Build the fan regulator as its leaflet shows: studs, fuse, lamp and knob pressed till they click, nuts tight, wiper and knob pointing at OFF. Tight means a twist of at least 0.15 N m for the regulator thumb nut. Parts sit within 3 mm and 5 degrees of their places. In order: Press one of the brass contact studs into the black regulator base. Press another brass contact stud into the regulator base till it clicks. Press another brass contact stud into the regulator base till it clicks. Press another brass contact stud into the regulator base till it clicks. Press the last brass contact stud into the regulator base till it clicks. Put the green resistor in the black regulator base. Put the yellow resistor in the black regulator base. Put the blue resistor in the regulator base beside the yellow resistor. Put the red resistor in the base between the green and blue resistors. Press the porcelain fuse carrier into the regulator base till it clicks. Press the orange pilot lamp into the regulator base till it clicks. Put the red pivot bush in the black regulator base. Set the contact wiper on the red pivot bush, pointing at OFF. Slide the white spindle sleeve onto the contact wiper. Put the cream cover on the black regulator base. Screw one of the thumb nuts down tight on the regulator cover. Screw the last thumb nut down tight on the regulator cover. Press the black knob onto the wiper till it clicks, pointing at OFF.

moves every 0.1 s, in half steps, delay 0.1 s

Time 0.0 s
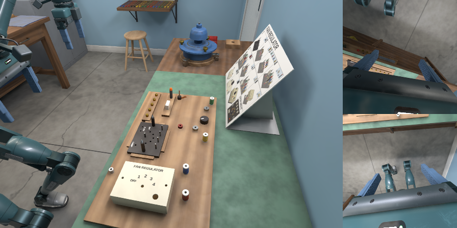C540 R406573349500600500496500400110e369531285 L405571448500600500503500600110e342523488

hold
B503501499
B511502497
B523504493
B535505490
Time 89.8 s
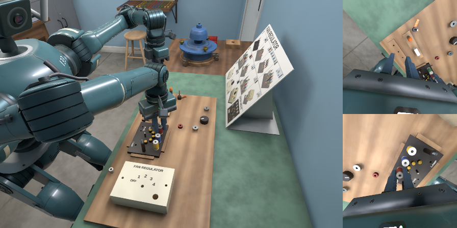C540 R488623373500600499412500453017e456547309 L485603433500600500552500414030e451563498

R498516501
R500510500
hold
hold
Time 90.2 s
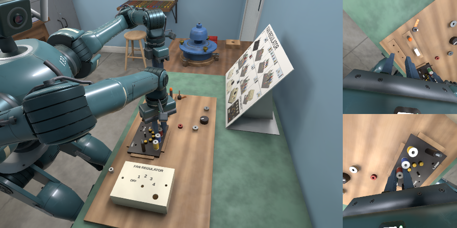C540 R488626373500600499412500453017e457548310 L485603433500600500552500414030e451563498

R500500500501500502510
R500500500501500502507
hold
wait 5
R500498500 L501500497500498500497
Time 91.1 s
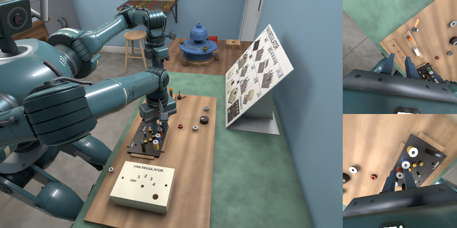C540 R488626373499600500412499453024e457549310 L485603433500600500552500414030e451563498

R500484500 L505500490500488500497
R500468500500500500506 L510502480500474500500e515486487
R501446496 L517514467500456500500e524482477
R496430487 L522528459500442500500
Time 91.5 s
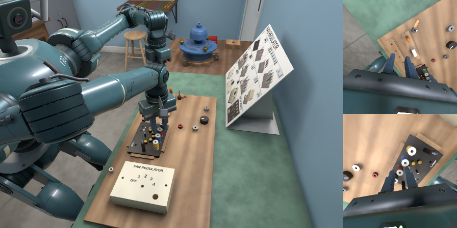C540 R488622373499600500412499453030e456547309 L487603430500600500563500422027e453562497

R485432461 L526544451500432500500
R472444435e462462435 L527554447500430500500
R466456416e453466421 L523556455500438500500
R464466411500500500500 L516552465498450501500
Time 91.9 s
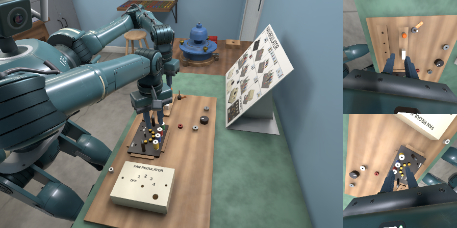C540 R484608363500600500412500453030e450540301 L492613419500600501592500461027e462560489

R461476408 L510544480498470501500
R461482406 L505532490500486500500
R461484406 L501516496
R461486406e431504424
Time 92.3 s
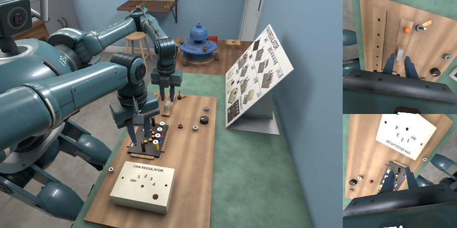C540 R475603343500600500412500453030e439537282 L494622415500600500598500480027e466562485

R461490406e428510427
R461492406e424518430
R462496405e424526435
R462498405e421532440
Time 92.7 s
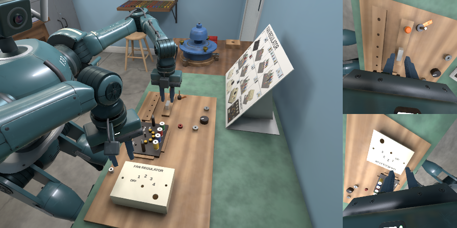C540 R468601325500600501412500453030e423540266 L494622415500600500598500480027e466563485

R465502413
R469506426
R478508446
R486510465
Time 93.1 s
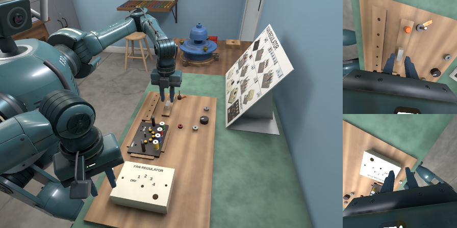C540 R459602306500600501412500453030e407548254 L494622415500600500598500480027e466563485

R494508483
hold
hold
hold
R500500500
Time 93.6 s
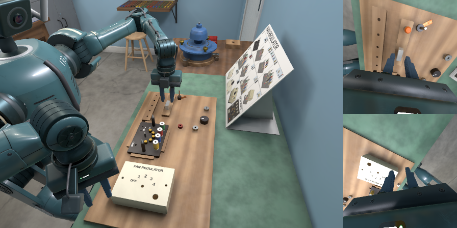C540 R458603302499600500412500453030e403551252 L494622415500600500598500480027e466563485

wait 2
L500514500
L500528500
L500532500
L500528500
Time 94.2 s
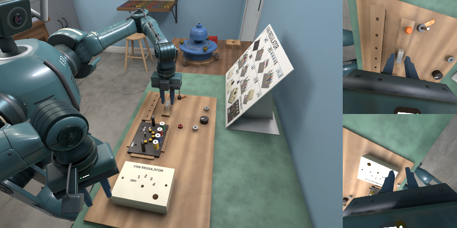C540 R458603302499600500412500453030e403551252 L494625415500600500598500480027e466564485

L498516501
L500506500
hold
L500500500500500500473
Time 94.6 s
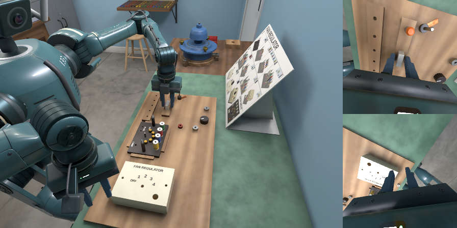C540 R458603302499600500412500453030e404551252 L494629416500600500598500480027e467565485

hold
hold
hold
L500498500
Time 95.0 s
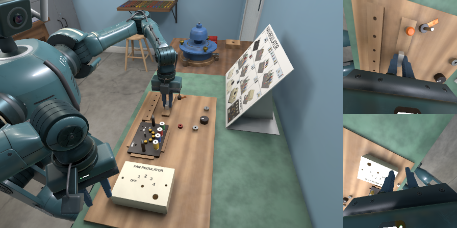C540 R458603302499600500412500453030e404551252 L494629416500600500598500480013e467565485

L500486500
L499470498e496482501
L496454493
L486442482
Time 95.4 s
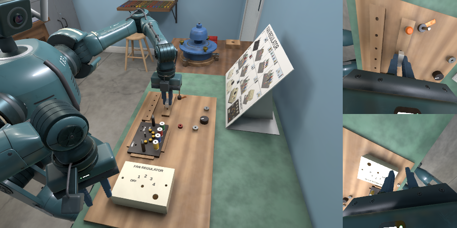C540 R458603302499600500412500453030e404551252 L494624415500600500598500480013e466564485

L470444459
L453456442
L445472430e526468451
L442488426498500501500e528472444
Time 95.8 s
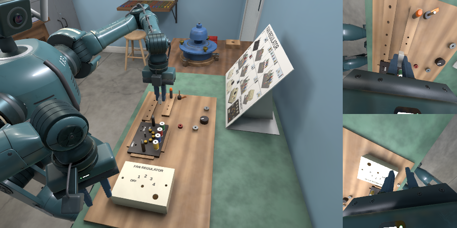C540 R458603302499600500412500453030e404551252 L486614406500600501598500480013e469558480

L441506424e532484437
L442520426e533490432
L450532438e528498438
L462540454e523506448
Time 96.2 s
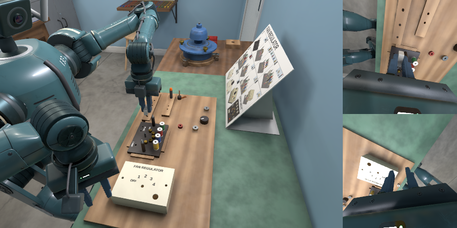C540 R458603302499600500412500453030e404551252 L474616390500600500598500480013e476554467

L478540471
L489532487
L496518495
hold
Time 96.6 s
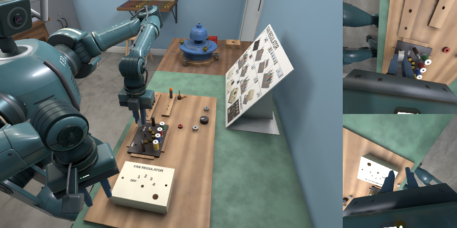C540 R458603302499600500412500453030e404551252 L470623385500600500598500480013e479555458

hold
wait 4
L500510500
L501520502
L499520503
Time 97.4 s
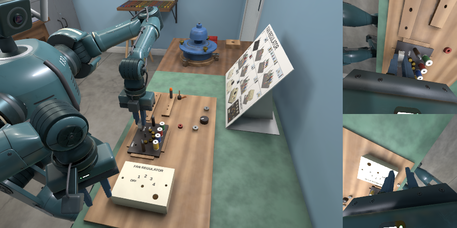C540 R458603302499600500412500453030e404551252 L470624385500600500598500480013e480556458

L500514500500498500500
L499512498
L500514500
L500518500
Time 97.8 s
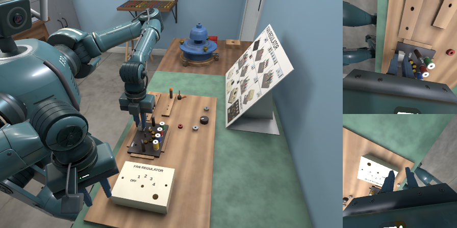C540 R458603302500600500412500453030e403551252 L470627385501600500598499480013e480558458

L500520500
L501522502
L501522502
L501524502
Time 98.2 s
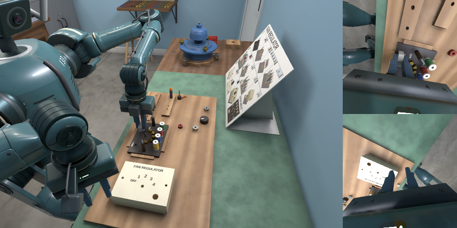C540 R458603302500600500412500453030e404551252 L470629385501600500598499480013e481559457

hold
L501516502
L501508502
L501502502
L501498502
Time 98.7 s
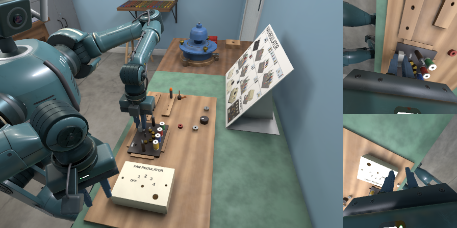C540 R458603302499600500412500453030e404551252 L470629385501600500598499480013e481559457

hold
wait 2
L501500502500500500510
hold
hold
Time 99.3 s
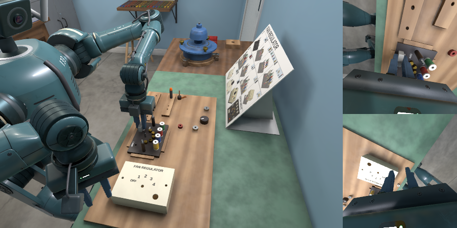C540 R458603302499600500412500453030e404551252 L470629385500600500598500480014e481559458

L500500500
L500498500
L500484500
L500468500500500500504e493478504
